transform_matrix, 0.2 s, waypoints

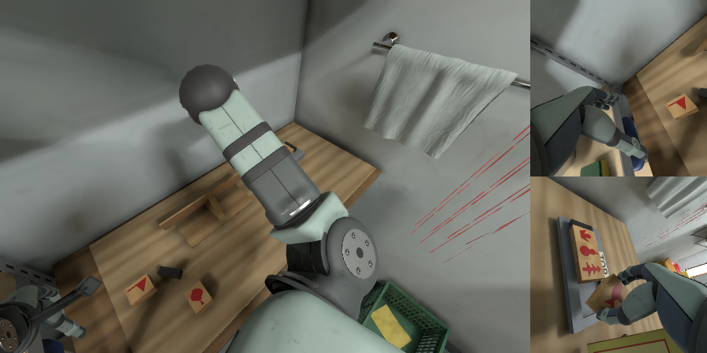R 401 -510 959, 0 0 -100, -92 -40 0, 50, tips 13 8 105, 20 71 105, 6 71 105, -8 36 47. L 411 60 1057, -1 0 -100, -100 -1 1, 81, tips 13 10 103, 18 -89 104, 3 -89 105, -11 -90 102. Base. Head -59 49. Camera 95 -68 1467, 34 -56 -75, -85 -52 0
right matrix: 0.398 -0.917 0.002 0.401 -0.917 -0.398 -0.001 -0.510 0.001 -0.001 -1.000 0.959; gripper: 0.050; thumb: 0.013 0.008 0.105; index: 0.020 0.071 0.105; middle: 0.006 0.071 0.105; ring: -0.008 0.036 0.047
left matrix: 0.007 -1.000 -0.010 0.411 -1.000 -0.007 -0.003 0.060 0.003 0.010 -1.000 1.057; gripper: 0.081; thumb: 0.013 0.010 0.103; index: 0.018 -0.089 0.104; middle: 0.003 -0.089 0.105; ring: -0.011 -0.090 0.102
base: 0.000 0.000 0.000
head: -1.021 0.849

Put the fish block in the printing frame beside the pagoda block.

right matrix: 0.069 -0.998 0.000 0.394 -0.998 -0.069 0.000 -0.518 0.000 0.000 -1.000 0.954; gripper: 0.035; thumb: 0.015 0.035 0.099; index: 0.019 0.056 0.103; middle: 0.005 0.057 0.102; ring: -0.008 0.036 0.046
left matrix: 0.007 -1.000 -0.011 0.411 -1.000 -0.007 -0.003 0.060 0.003 0.011 -1.000 1.057
head: -1.019 0.849
